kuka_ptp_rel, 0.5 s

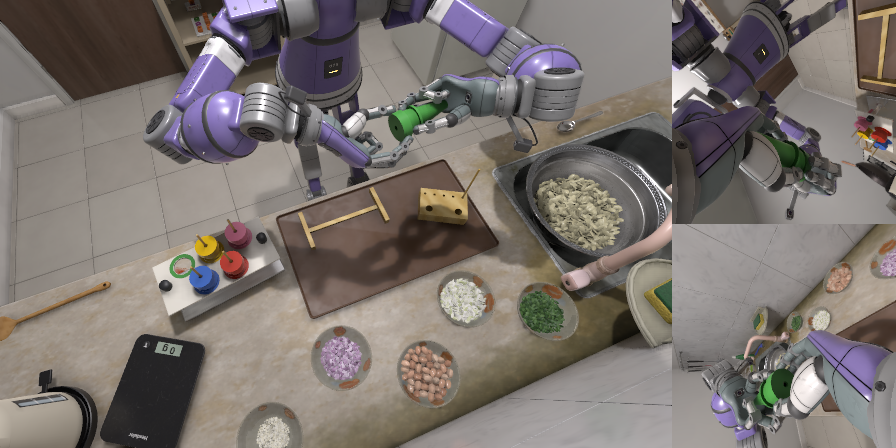R joints 83 50 -41 113 102 -57 108, 466 -29 399, -17 99 0, 77 13 -62, 41, tips 8 19 124, 26 73 125, 6 76 126, -10 43 56. L joints 94 33 -50 79 -34 89 13, 458 2 399, 10 -99 0, 93 10 34, 31, tips 23 -23 124, 24 -70 125, 6 -68 125, -10 -43 56. Torso joints 494. Base. Camera 814 -256 855, -42 13 -90, 34 94 -2

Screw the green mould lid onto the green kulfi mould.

R: PTP_REL {A1 -3.44, A2 0.66, A3 1.65, A4 1.76, A5 -2.49, A6 5.01, A7 -5.86}
R: GRIP(26.0)
R: SET_thumb({thumb_x 1.5, thumb_y -0.5, thumb_z -0.3})
L: PTP_REL {A1 -3.34, A2 -0.80, A3 0.29, A4 -2.03, A5 7.64, A6 -1.57, A7 7.85}
L: GRIP(16.7)
L: SET_thumb({thumb_x -2.8, thumb_y -0.2, thumb_z -0.1})
